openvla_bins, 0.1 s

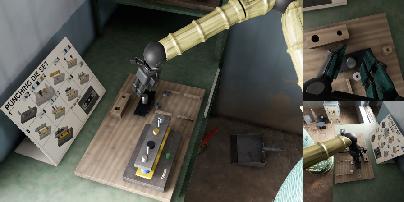R -35 -55 1384, -22 46 86, 76 -47 45, 42. Camera 1080, -1 -69 -72

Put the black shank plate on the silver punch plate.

127 129 129 128 128 128 96
